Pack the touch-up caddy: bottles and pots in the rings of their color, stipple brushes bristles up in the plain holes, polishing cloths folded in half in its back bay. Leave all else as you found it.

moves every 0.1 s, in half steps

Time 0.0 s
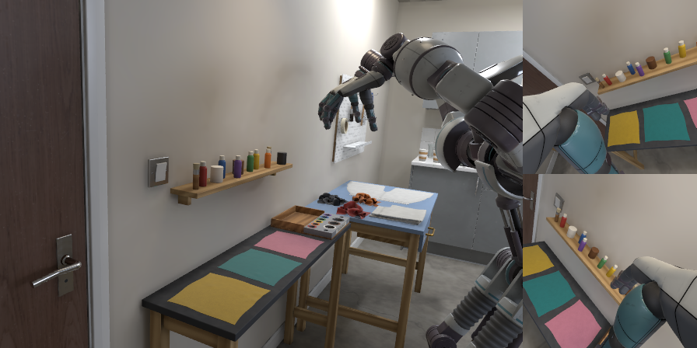C511 R582515655499600500400499507119t521486652i530630654m506630655e698445726 L573516562500600500600500492119t521514652i530370654m506370654e626502454

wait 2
R500500500498500500500
R502500502496502499500
R505500503494504499500e509502504
R507498505489506498500
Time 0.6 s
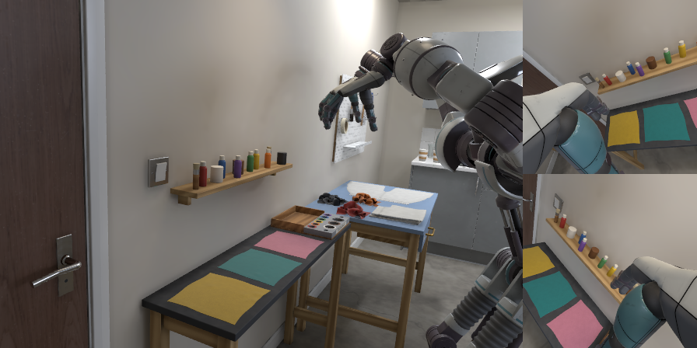C511 R582515655499600497400500509119t521486652i530630654m506630655e699446726 L572516562500600500600500492119t521514652i530370654m506370654e626502454

R509496504485506499500e518506508
R511496504483508498500e521508510
R512496506481510498500e523508511
R512496506477512497500e524514517
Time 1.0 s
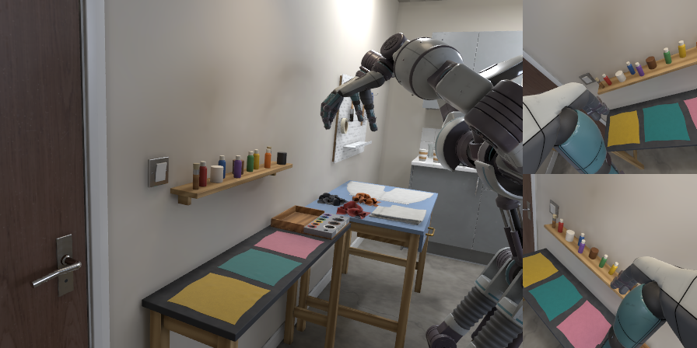C511 R584514655500599486401502514119t521486652i530630654m506630655e703447729 L573516562500600500600500492119t521514652i530370654m506370654e626502454

R513492505474512496500e529514518
R515492505470514496500e531518520
R515486505469516497500e536520523
R516486507464516496500e536524523
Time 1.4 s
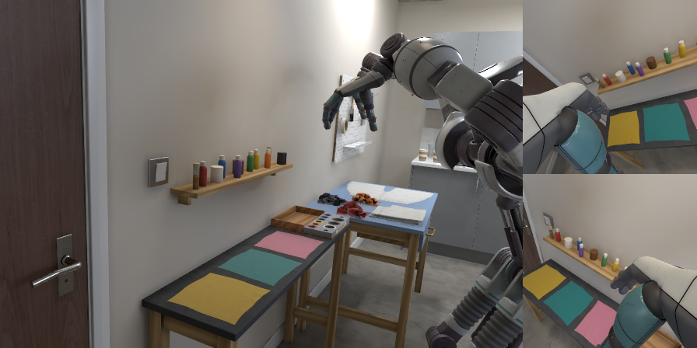C511 R587512655500594466403508523119t521486652i530630654m506630655e710451733 L572516562500600500600500492119t521514652i530370654m506370654e627502454

R514482507462516496500e536528525
R513480505458518495500e539532526
R513476505455520494500e539534528
R514474507452520495500e540538530
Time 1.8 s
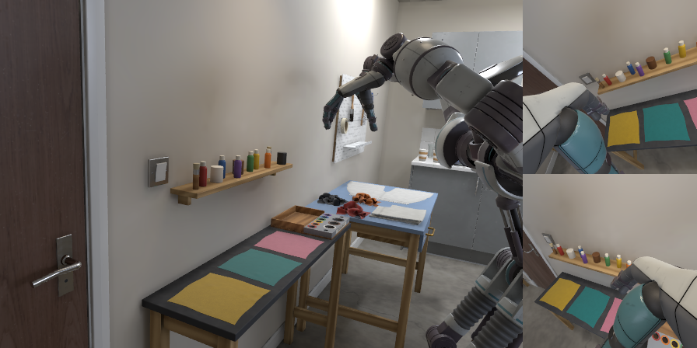C511 R590507655496580440407519531119t521486652i530630654m506630655e718457738 L573516562500600500600500492119t521514652i530370654m506370654e626502454

R512470508449520493500e540540530
R510468510447520494500e538544530
R509464512445520492500e536550531
R506458515441522491500e536552531
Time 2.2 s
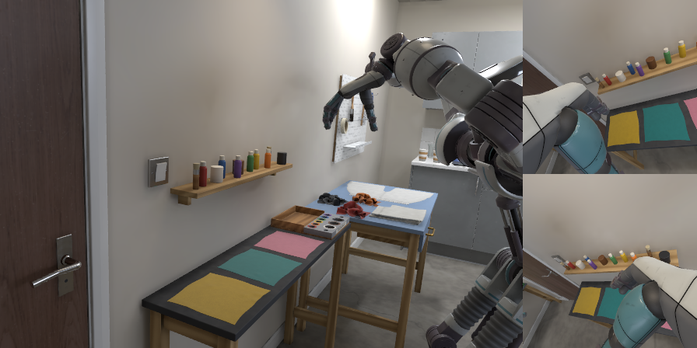C511 R592499656489552415413536534119t521486652i530630654m506630655e726466744 L573516562500600500600500492119t521514652i530370654m506370654e627502454

R504458518438522490500e532556532
R503456522436520490500e530560532
R500456527436520488500e526562531
R497458531433518485500e521564530
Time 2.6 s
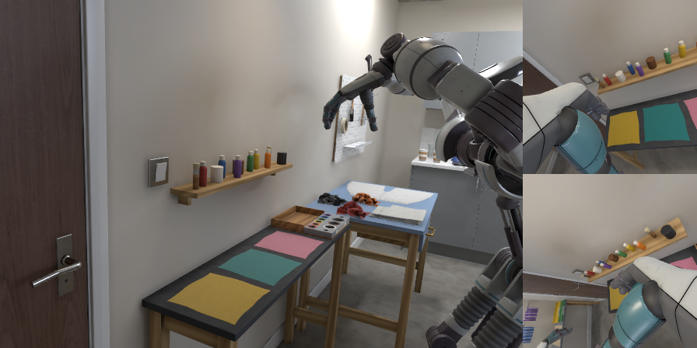C511 R592488661477511403421556525119t521486652i530630654m506630655e732478751 L573516562500600500600500492119t521514652i530370654m506370654e627502454

R494460536430518483500e517568529
R490464539429516483500e513570530
R489468543428516482500
R486474546429514477500
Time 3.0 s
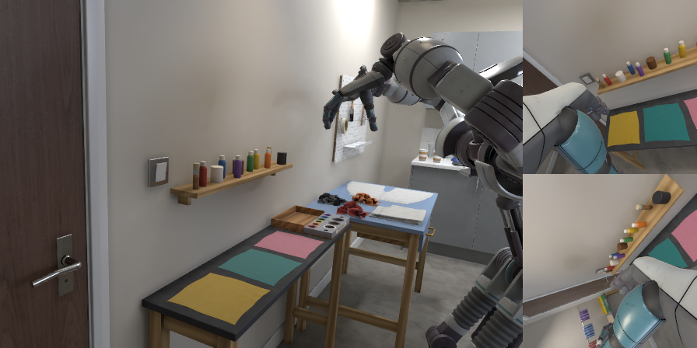C511 R590478669465466413430572501119t521486652i530630654m506630655e735493756 L573516562499600500600501492119t521514652i530370654m506370654e627502454

R482482547429512475500
R477492544428510473500e491570525
R472502541428508471500e485566522
R470510538429506469500
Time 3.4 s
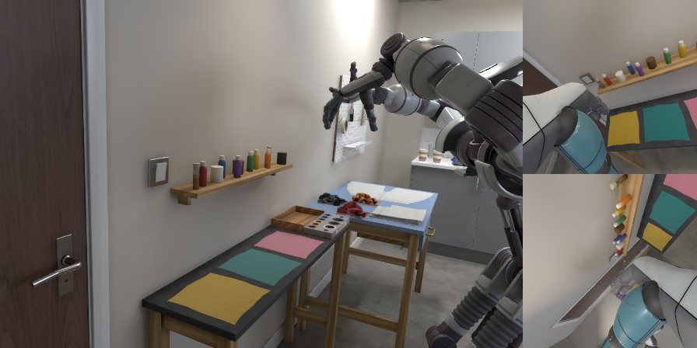C511 R585475680450436442443575466119t521486652i530630654m506630655e733507762 L573516562500600500600500492119t521514652i530370654m506370654e626502454

R467518534431504467500
R463526529432502464500
R460534521434502462500
R458538514436500461500
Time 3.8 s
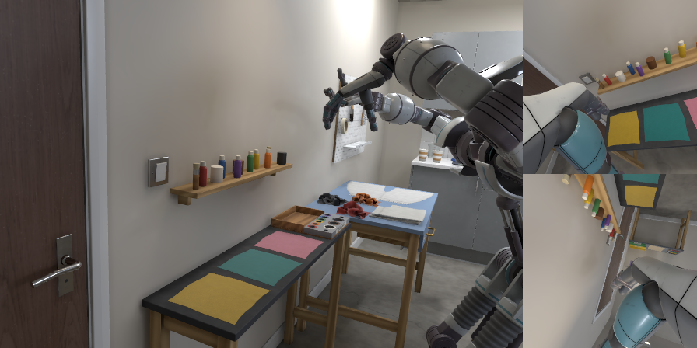C511 R577480688432431477460562433119t521486652i530630654m506630655e727520765 L573516562500600500600500492119t521514652i530370654m506370654e627502454

R455540508437500459500
R454542504439502458500
R453544500443502456500
R456540496445502455500
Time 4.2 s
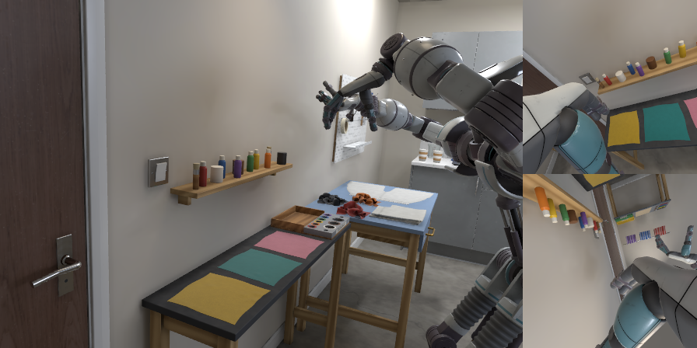C511 R567489691414449505474536410119t521486652i530630654m506630655e716529767 L573516562500600500600500492119t521514652i530370654m506370654e626502454

R457542493449504454500
R461540490450504454500
R464540486452504453500e438518500
R468538478457506454500e438504498
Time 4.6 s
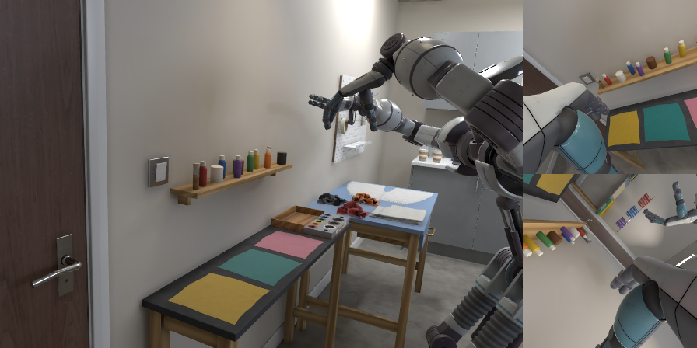C511 R558500690403485520479508403119t521486652i530630654m506630655e704535767 L573516562500600500600500492119t521514652i530370654m506370654e627502454

R477534472461506454500e439498495
R482538465460506452500e435496492
R488532458465504453500e437494492
R495530458469504456500e442490491
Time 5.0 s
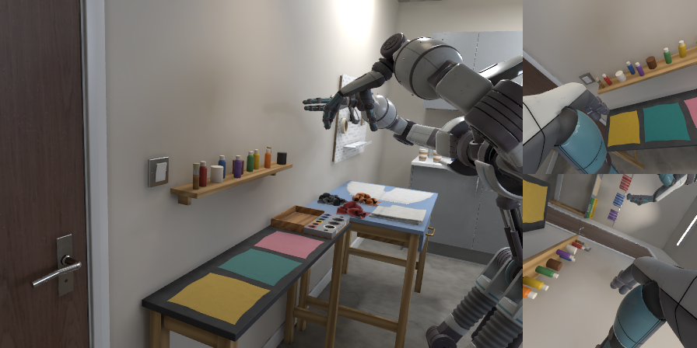C511 R554508683405522523475489404119t521486652i530630654m506630655e692534766 L573516562499600500600501492119t521514652i530370654m506370654e626502454

R502530456473504455500e444488490
R509526457476506456500e448482489
R513524456480506457500e450478489
R517522457483506461500e454474486
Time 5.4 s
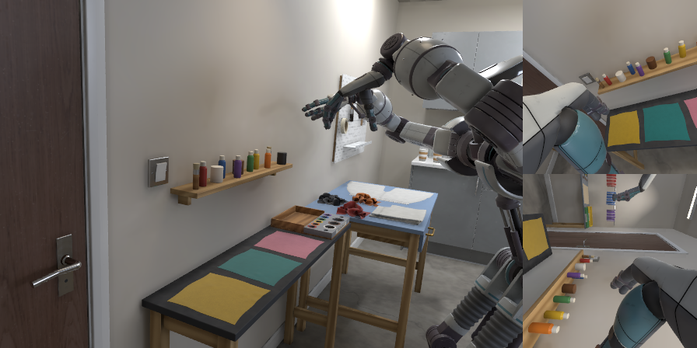C511 R556516674417553519466481408119t521486652i530630654m506630655e681531764 L573516562500600500600500492119t521514652i530370654m506370654e626502454

R521518458485506462500e456476486
R524516460488506464500e460474487
R526514463490506465500e462470484
R527510467492506467500e466474487
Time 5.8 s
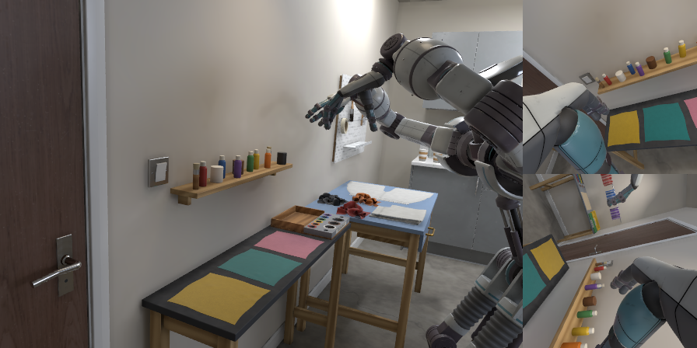C511 R561520665435574516457482411119t521486652i530630654m506630655e672525761 L572517562500600500600500492119t521514652i530370654m506370654e626502454

R528506471495506470500e468470485
R527508473498506472500e468474485
R527504475498506474500e475476489
R526504480499506476500e479474490
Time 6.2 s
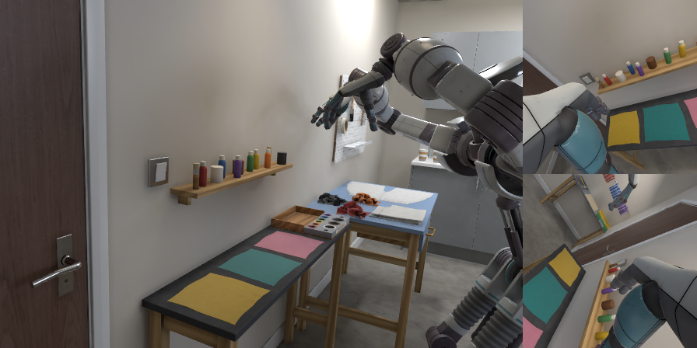C511 R568522659452586516451489414119t521486652i530630654m506630655e666520759 L573516562500600500600500492119t521514652i530370654m506370654e626502454

R525502482499506480500e481478490
R523500484500506482500e481480490
R522500487500506484500e484482491
R519500492501504485500e490482492 Le502498500
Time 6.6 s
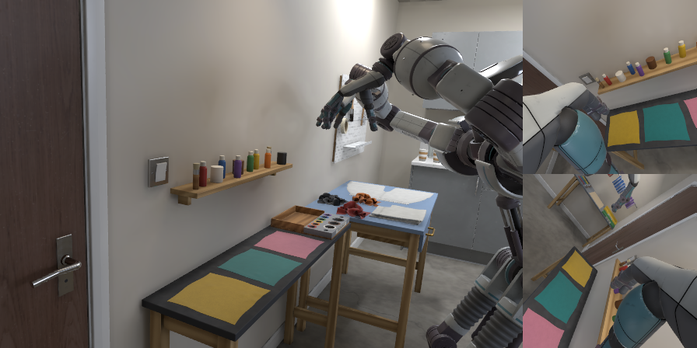C511 R573522656464592518446495416119t521486652i530630654m506630655e663515756 L573516562500600500600500492119t521514652i530370654m506370654e627502454

R515502493502504489500e493488495
R511500493502504491500e493488495
R509496494501502494500
R505500497
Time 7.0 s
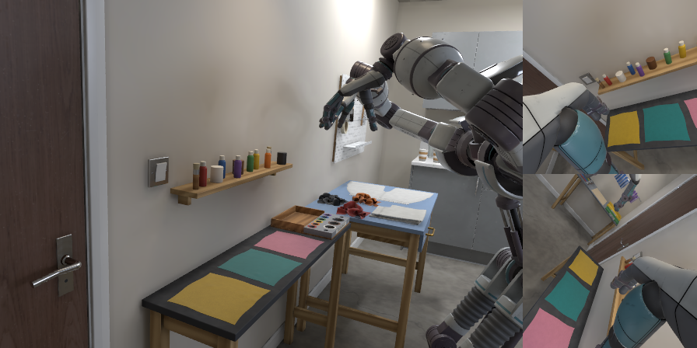C511 R576523655471594519444500417119t521486652i530630654m506630655e661513755 L572516562499600500600501492119t521514652i530370654m506370654e627502454

R504500499500500498500
hold
hold
hold
B502501496
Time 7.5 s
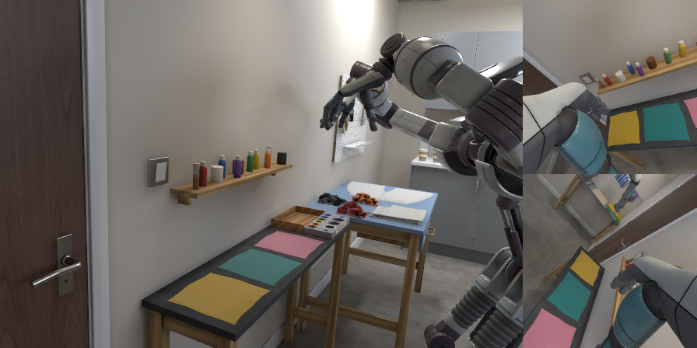C511 R576523655472594519444500417119t521486652i530630654m506630655e661513755 L573516562500600500600500492119t521514652i530370654m506370654e627502454

B508505485
B517511468
B526516451
B533520439
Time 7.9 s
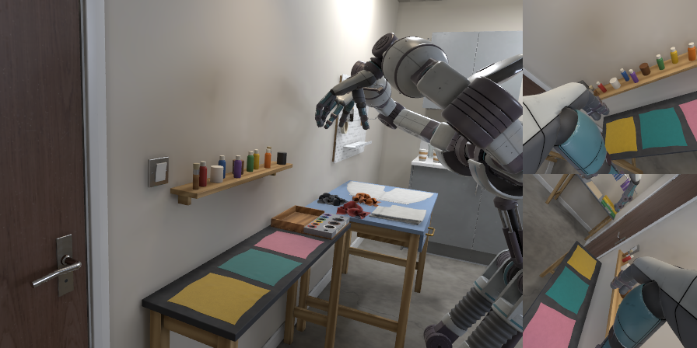C511 R577522663473594521437500422119t521486652i530630654m506630655e668513756 L566516571499600500599501484119t521514652i530370654m506370654e610502459

B537522431
B538522428
B537521430
B533519437
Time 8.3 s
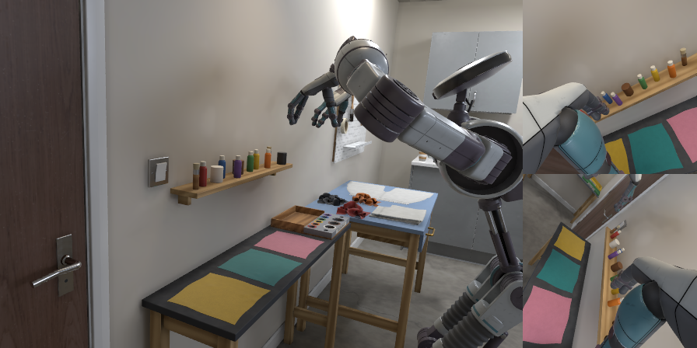C511 R575523683478594526423500436119t521486652i530630654m506630655e685513756 L546517595500600500594500465119t521514652i530370654m506370654e568502476

B527516449
B519512463
B510507481
hold
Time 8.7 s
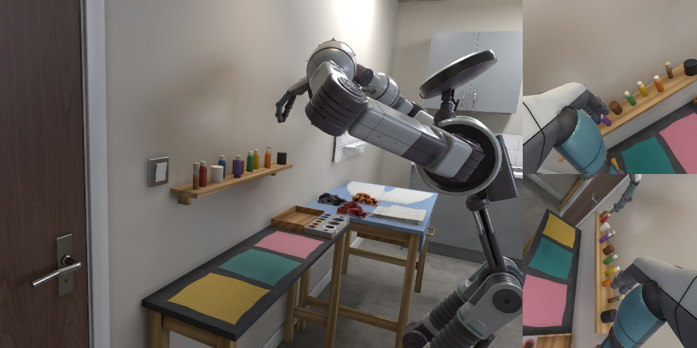C511 R577523695481594528416500445119t521486652i530630654m506630655e695513754 L537517611500600500589500454119t521514652i530370654m506370654e547502490

hold
hold
hold
hold
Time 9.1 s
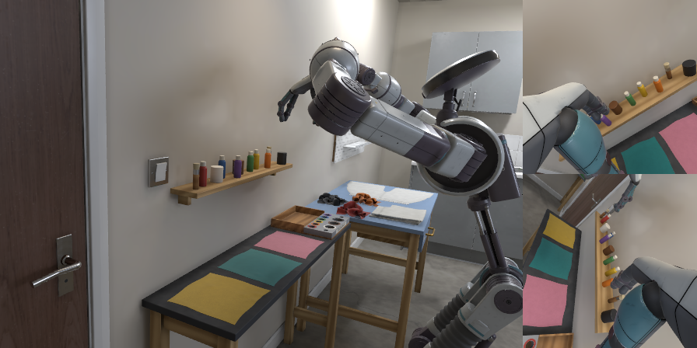C511 R579522694481594529416500445119t521486652i530630654m506630655e695513754 L539516610499600500589501454119t521514652i530370654m506370654e547502489

hold
hold
hold
hold
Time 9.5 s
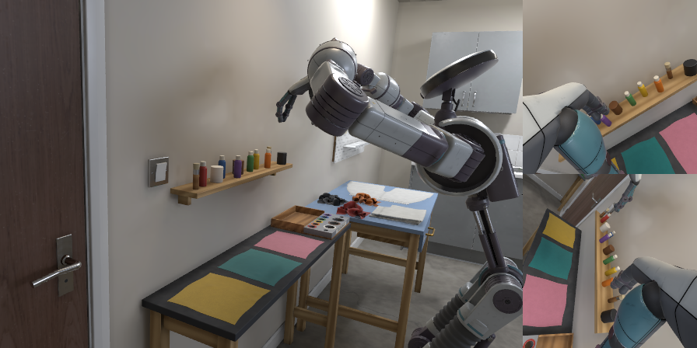C511 R578523694481594529416500445119t521486652i530630654m506630655e695513754 L538516610500600500589500454119t521514652i530370654m506370654e547502490

hold
R492504503500498500500t500502501i500498501m500498500
R482510506499494498500t500505501i500495501m500494500
R470516509499490498500t500508501i500492501m500491500
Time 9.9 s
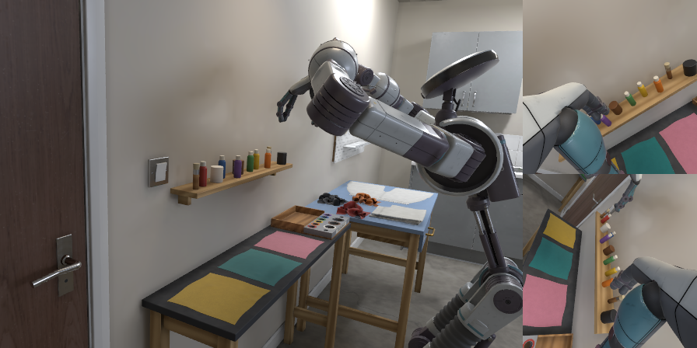C511 R576523694481594528417500444119t522489653i530627654m506628654e694513754 L539516610500600500589500454119t521514652i530370654m506370654e547502490

R459522512499488498500t500510501i500491500m500490500
R448528517499484498500t500511500i500490500m500489500
R440532519498482497500t500511500i500490500m500489500
R436534521498480497500t500511500i500490500m500489500e457516499
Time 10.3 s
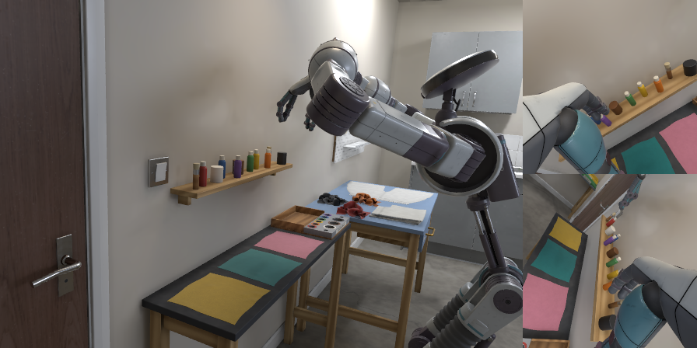C511 R566529698480595525424501435092t522502653i530614655m506614654e687516754 L539516610500600500589501454119t521514652i530370654m506370654e547502490

R435536519497480500500t500510500i500489500m500489500e455512495
R436534521497480500500t500511500i500489500m500489500e458514496
R438534520499480498500t500502500i500499500m500499500
R438534520499480498500t500514499i500492499m500496499
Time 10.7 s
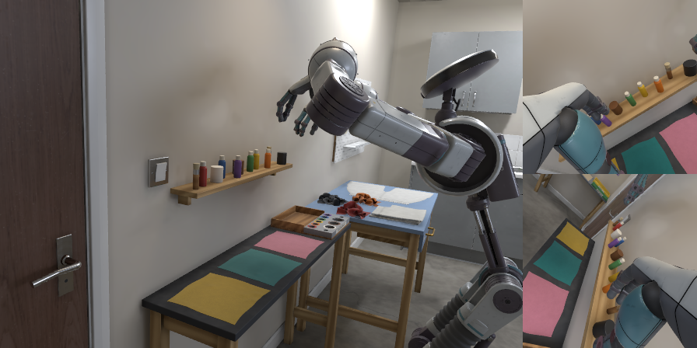C511 R553536702478596520434501425069t522513653i530602655m506603655e677519754 L539516610499600500589501454119t521514652i530370654m506370654e547501489

R435536519499480498500t499500500i500498500m500498500
R435534519498480497500t500502500i500495500m500495500
R437532518498480497500t500504500i500496500m500498500e444514486
R446528517499482498500t501518498i500488499m500495499e448510486
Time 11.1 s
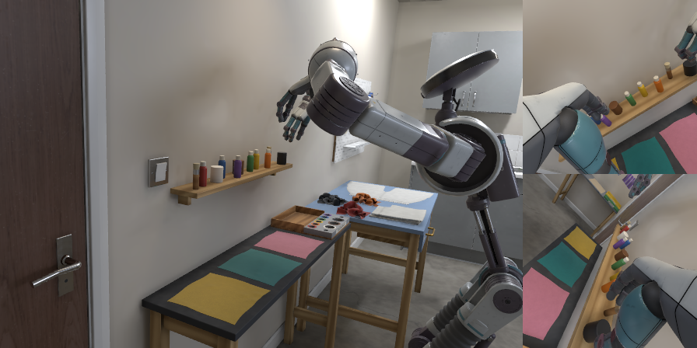C511 R540543705478596514446500416061t521517653i530598655m506600654e665523751 L538516610500600500589500454119t521514652i530370654m506370654e547502489

R456524514500486500500t500499500i500499500m500499500e456510487
R470518509500490500500t500495500i500504500e469508490
R480510507500494500500
R490504503i500503500
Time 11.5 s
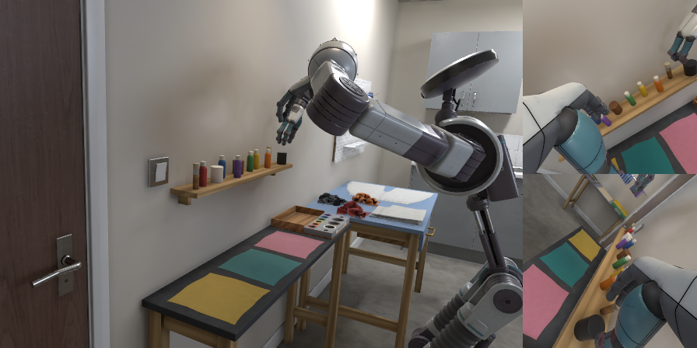C511 R533547708478597512454500411059t521519653i530598654m506598654e658525749 L539517610500600500589500454119t521514652i530370654m506370654e547502490

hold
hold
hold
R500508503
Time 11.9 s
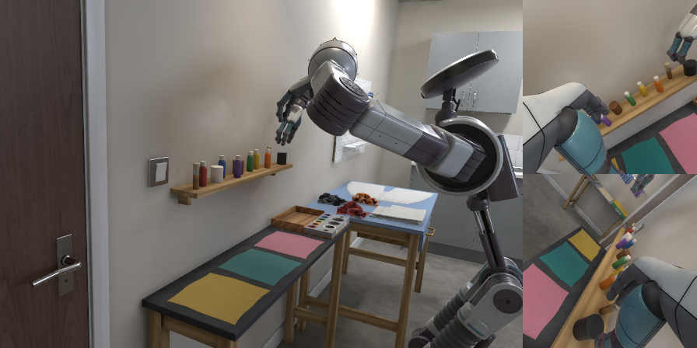C511 R532547708477597512454500411060t521518653i530598654m506598654e657525749 L539516610500600500589500454119t521514652i530370654m506370654e547502489

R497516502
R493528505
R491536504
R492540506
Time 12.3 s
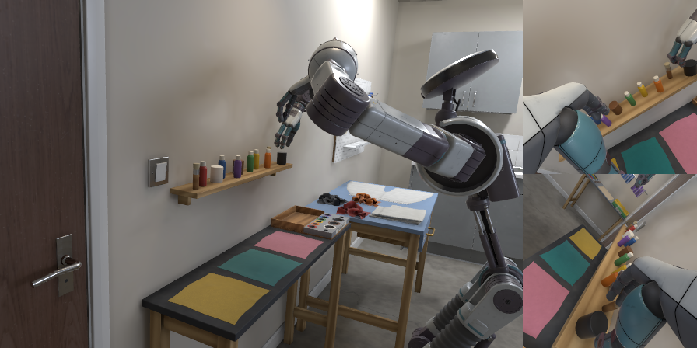C511 R531552709478597512454500411060t521518653i530598654m506598654e657528749 L539516610500600500589500454119t521514652i530370654m506370654e547502489

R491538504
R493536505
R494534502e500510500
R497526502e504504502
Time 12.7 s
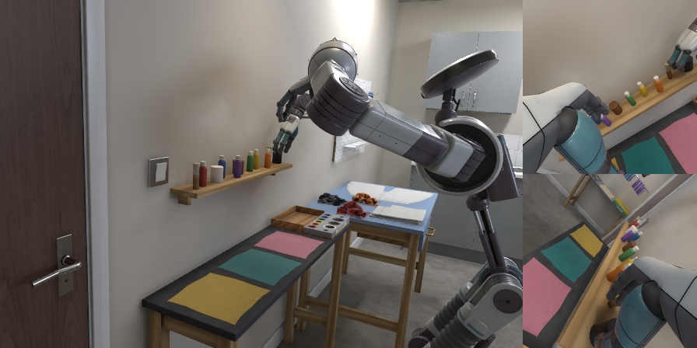C511 R530560709478597512453500411060t521518653i530598654m506598654e657531749 L539516610500600500589500454119t521514652i530370654m506370654e547502489

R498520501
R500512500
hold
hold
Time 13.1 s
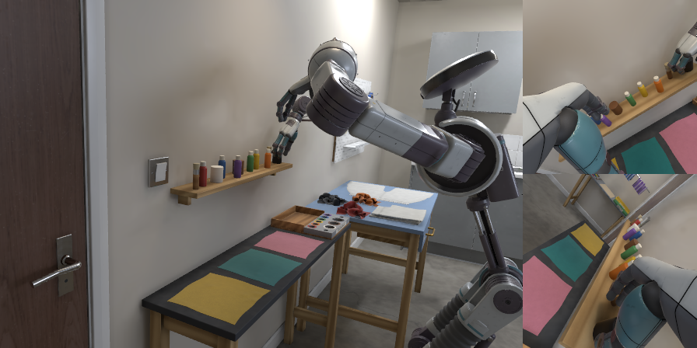C511 R529562710477597512454500411060t521518653i530598654m506598654e657531749 L539516610500600500589500454119t521514652i530370654m506370654e547502490

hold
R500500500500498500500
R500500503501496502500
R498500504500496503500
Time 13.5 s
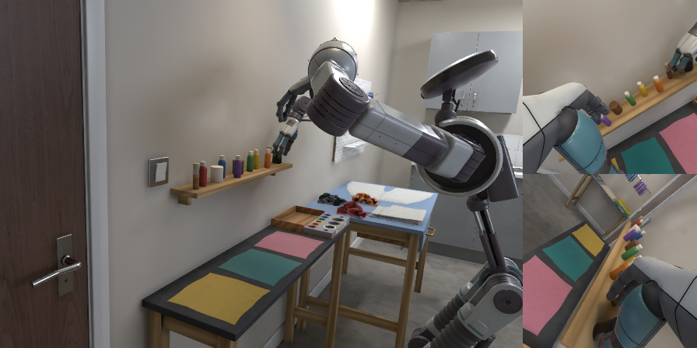C511 R529562710477596512455500411060t521518653i530598654m506598654e657532749 L539516610500600500589500454119t521514652i530370654m506370654e547502490

R498500504500496503500
R499500506501496502500
R498500504502494503500
R498500504502494503500
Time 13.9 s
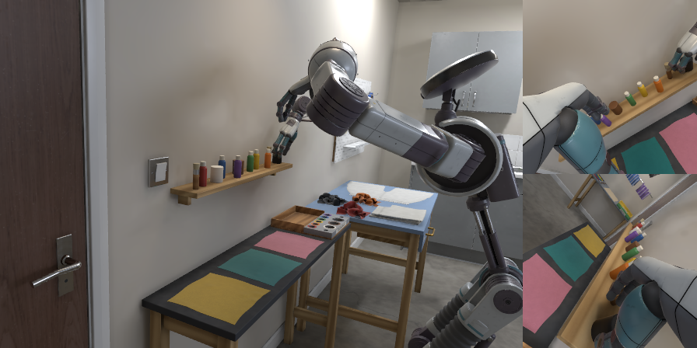C511 R529562711474596512458500409060t521518653i530598654m506598654e657532749 L539516610500600500589500454119t521514652i530370654m506370654e547502490

R498502504501494502500
R498500504501494502500
R498500504500496503500
R498500504500496503500
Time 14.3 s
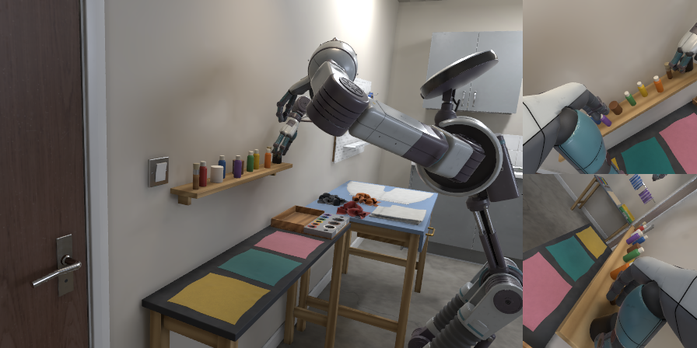C511 R528562711472595511462500408060t521518653i530598654m506598654e657533749 L539516610500600500589500454119t521514652i530370654m506370654e547502490

R499500506501496502500
R498500504501494502500
R498500504502494503500
R500502503502494503500
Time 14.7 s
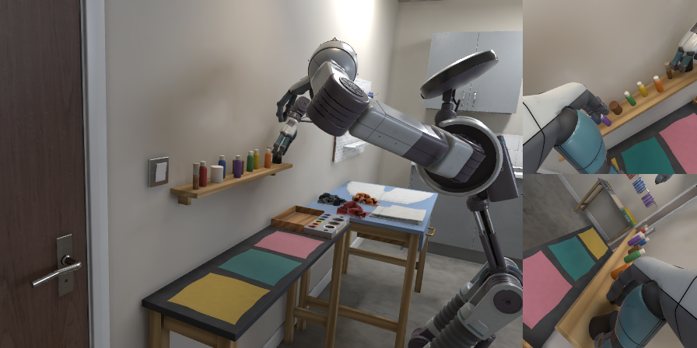C511 R528562712470595511465500406060t521518653i530598654m506598654e656534749 L539516610500600500589500454119t521514652i530370654m506370654e547502490

R500500503
R498500504500496503500
R498500504500494503500
R498502504501494502500
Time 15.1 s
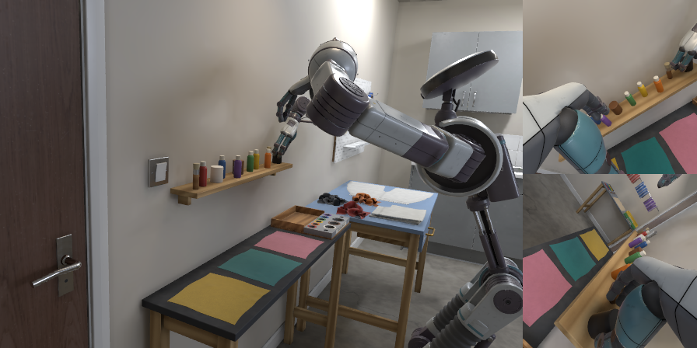C511 R527562713468594510469500405060t521518653i530598654m506598654e656535749 L539516610500600500589500454119t521514652i530370654m506370654e547502490

R498500504501494502500
R497500502501494502500
R497500502500496503500
R497500502500496503500
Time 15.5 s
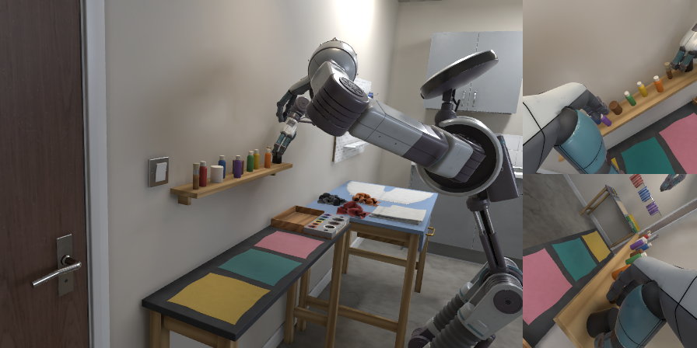C511 R527563714466594509472500404060t521518653i530598654m506598654e656535749 L539516610500600500589500454119t521514652i530370654m506370654e547502490

R498500504502494503500
R498500501502494503500
R498500501501494502500
R497500502500496503500
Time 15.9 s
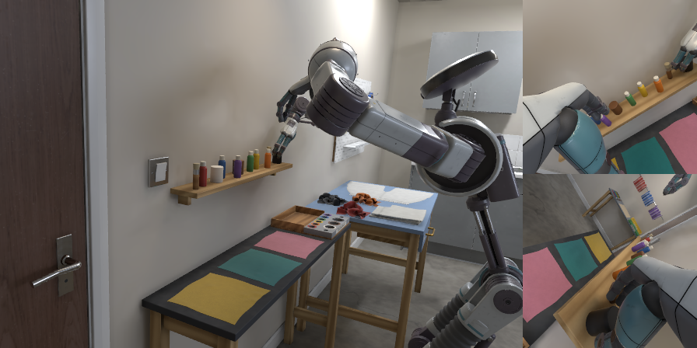C511 R526562714464593509476500403060t521518653i530598654m506598654e655536749 L539516610500600500589500454119t521514652i530370654m506370654e547502490

R497500502500496503500
R498502504501494502500
R497500502501494502500
R497500502500496503500e500496500
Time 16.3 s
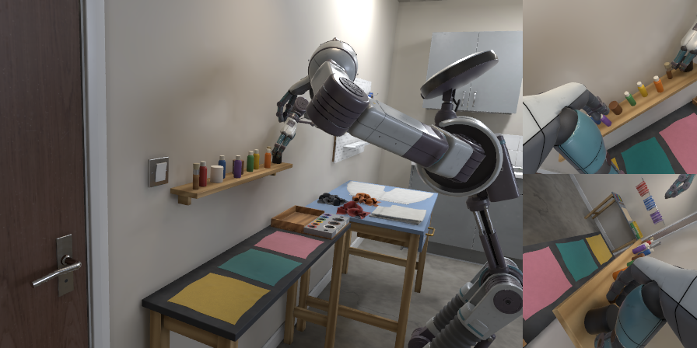C511 R525562715462592508480500402060t521518653i530598654m506598654e655537749 L539516610500600500589500454119t521514652i530370654m506370654e547502490

R497500502500496503500
R500500503501494502500
R498500501502494503500
R497502502501494504500
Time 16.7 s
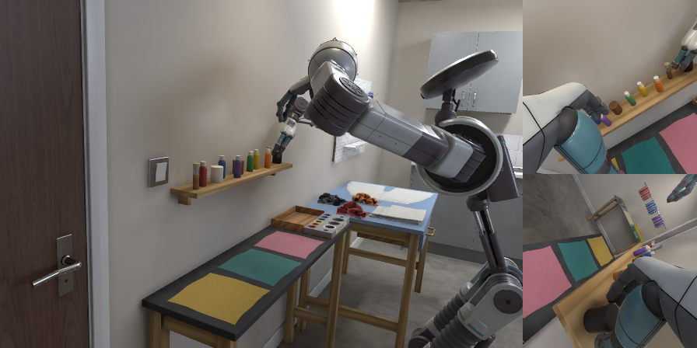C511 R525562715460591507484500401060t521518653i530598654m506598654e654536748 L539516610500600500589500454119t521514652i530370654m506370654e547502490

R497502502
R498500504501496502500
R498500501501496502500
R498500501
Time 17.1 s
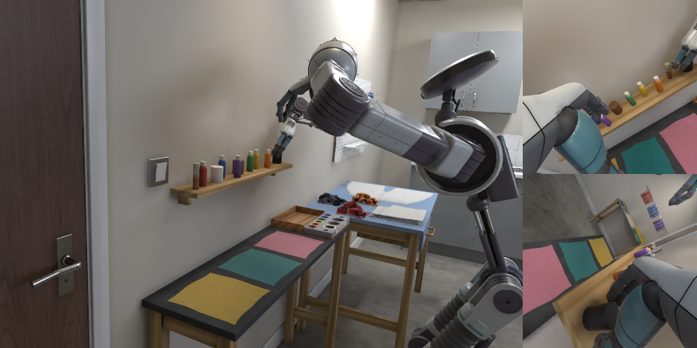C511 R524563715458591506487500401060t521518653i530598654m506598654e654537748 L539516610500600500589500454119t521514652i530370654m506370654e547502490

hold
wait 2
Rt500502500i500498500m500499500
Rt500505500i500495500m500495500
Rt500505500
